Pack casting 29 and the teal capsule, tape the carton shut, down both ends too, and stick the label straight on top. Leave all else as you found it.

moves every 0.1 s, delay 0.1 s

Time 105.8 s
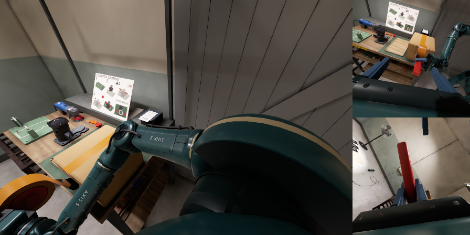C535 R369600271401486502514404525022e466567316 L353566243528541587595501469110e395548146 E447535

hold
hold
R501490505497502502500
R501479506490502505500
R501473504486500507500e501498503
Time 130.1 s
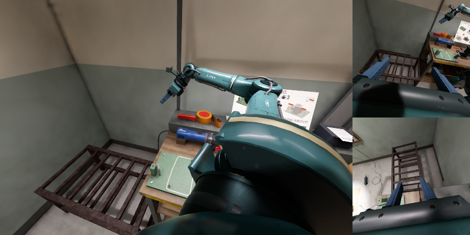C535 R475574398429570509520508598045e569542345 L353566243528541587595501469110e395548146 E447535

R443473482494499515500
R443473480494499515500
R458480485495500511500
R481491493
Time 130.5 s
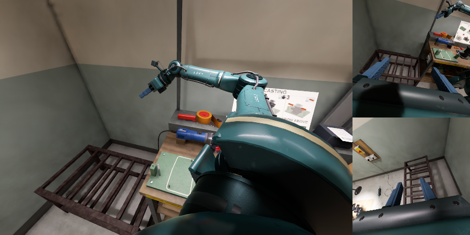C535 R451562390416555503516520597045e559539350 L353566243528541587595501469110e395548146 E447535

R497498499
hold
hold
R486493493497499505500
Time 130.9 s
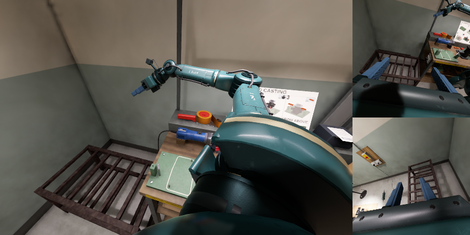C535 R448561390415553502516522596045e559539350 L353566242528541587595501469110e395548146 E447535

R465481481492499511500
R451472473489500514500e478494507
R448470470488500515500e475492507
R450468470486501516500
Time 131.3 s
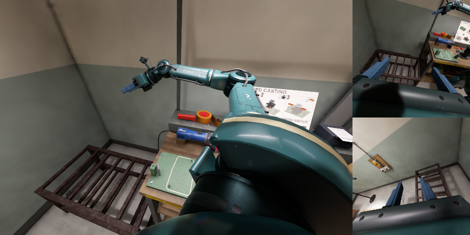C535 R434553382408539496511535593045e550537353 L353566243528541587595501469110e395548146 E447535

R452467469483502517500
R453466469480502518500
R455464469478503518500
R460465471476504517500
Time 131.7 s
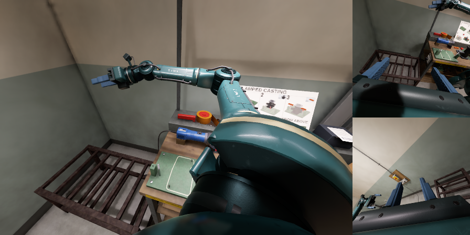C535 R413539369401513492501560580045e538538355 L353566243528541587595501469110e395548146 E447535

R465466474474506517500
R471472482473508515500
R476477486472509513500
R481483491472511510500
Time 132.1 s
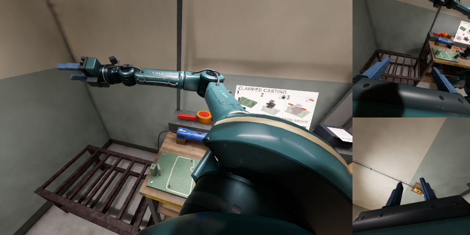C535 R399525359401488501491585552045e526540356 L353566243528541587595501469110e395548146 E447535

R485489495472513508500
R490497500472515506500
R495507505472517503500
R503517508474518499500
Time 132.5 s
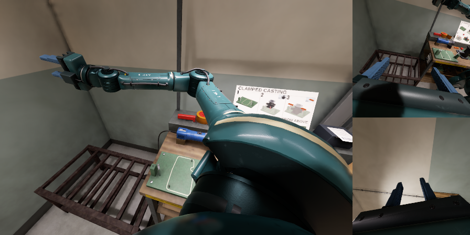C535 R393522357404483523487597520045e520538355 L353566243528541587595501469110e395548146 E447535

R511526510476520494500
R519532511478522490500
R527537510481523487500
R535540509484523484500
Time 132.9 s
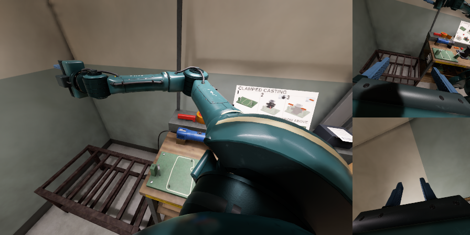C535 R397532361415502552494599486045e515537354 L353566243528541587595501469110e395548146 E447535

R542540508486523481500
R546536506488522480500
R547530505492519481500
R542523504494516483500
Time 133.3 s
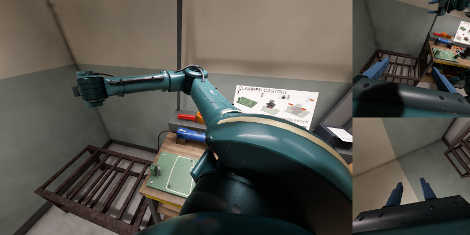C535 R414548364440535572510593464045e515535354 L353566243528541587595501469110e395548146 E447535

R534518503496513486500
R521511502497508491500
R509505501
R502501501500501499500
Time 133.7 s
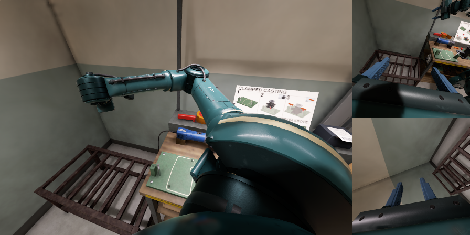C535 R428557365462550578521587455045e516535354 L353566243528541587595501469110e395548146 E447535

hold
hold
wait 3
R499500500
hold
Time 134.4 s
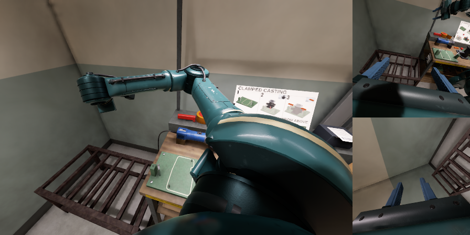C535 R428557365463550578521587455045e516535354 L353566243528541587595501469110e395548146 E447535

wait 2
B499500500
B495498500
B489496500
B483494500
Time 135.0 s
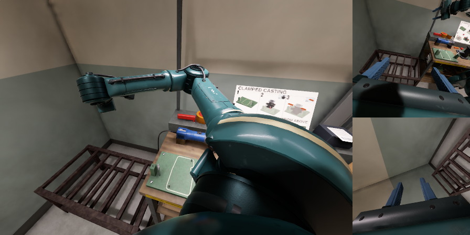C535 R428557365463550578522587455045e517535354 L353566243528541587595501469110e396548145 E447535

R502499500 B478493500
B473491500
B468489500
B463487500
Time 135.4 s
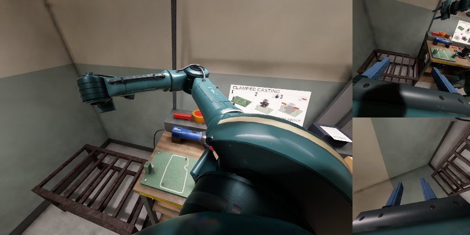C535 R428557365463550578522587455045e516535354 L353566243528541587595501469110e395548146 E447535

B459486500
B455485499
B450483499
B446482500
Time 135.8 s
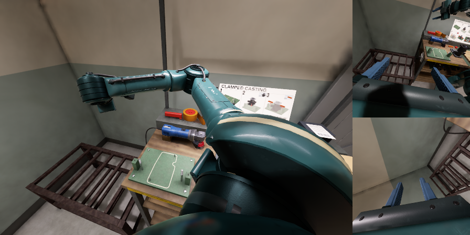C535 R428557365463550578521587455045e516535354 L353566243528541587595501469110e395548146 E447535

B443481500
B440480500
B437478500
B434477500
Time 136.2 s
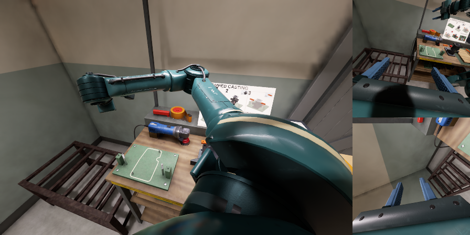C535 R428557365463550578521587455045e516535354 L353566243528541587595501469110e395548146 E447535

B432477499
B431477499
B429476500
B428475500
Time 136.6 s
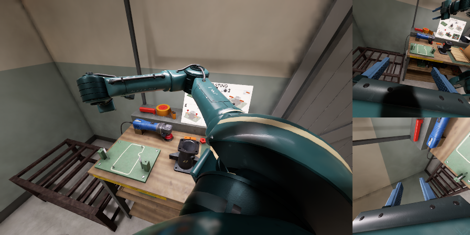C535 R428557365463550578521587455045e516535354 L353566243528541587595501469110e395548146 E447535

B429476500
B429476499
B428476499
B429476500
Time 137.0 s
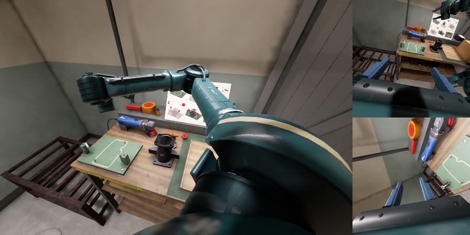C535 R428557365463550578521587455045e516535354 L353566242528541587595501469110e395548145 E447535

B431476500
B434477500
B436478499
B437479500
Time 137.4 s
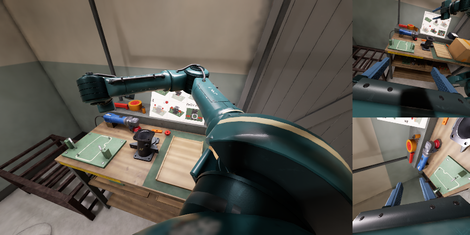C535 R428557365463550578521587455045e516535354 L353566243528541587595501469110e395548146 E447535

B440480500
B443481500
B446482499
B451483500
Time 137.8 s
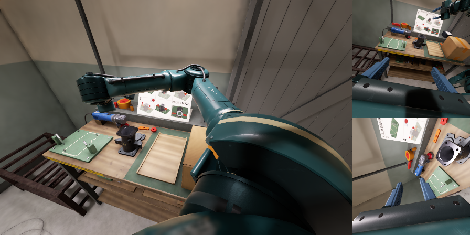C535 R428557365463550578521587455045e516535354 L353566243528541587595501469110e395548146 E447535

B455484500
B459486500
B464488499
B470490500
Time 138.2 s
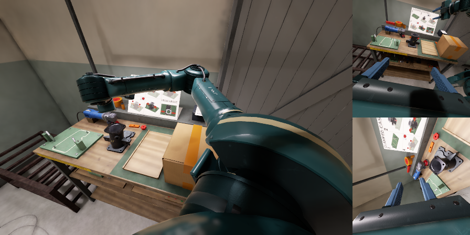C535 R428557365463550578521587455045e518535353 L353566242528541587595501469110e397548145 E447535

B475491500
B479493500
B484495500
B490497500
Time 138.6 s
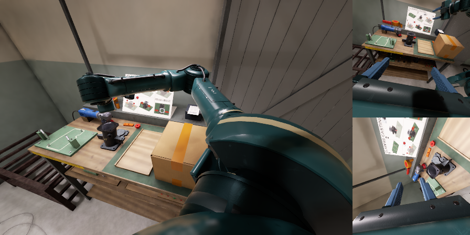C535 R428557365463550578521587455045e516535354 L353566242528541587595501469110e395548146 E447535

B495498500
B500501495
B505506485
B509513472
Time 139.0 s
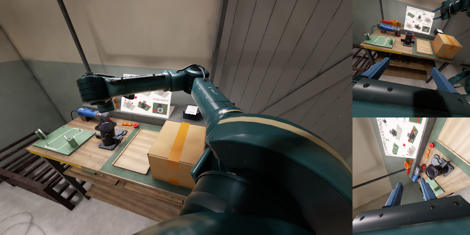C535 R428557365463550578521587455045e516535354 L353566242528541587595501469110e394548146 E447535

B512518460
B515522449
B519526440
B521529432
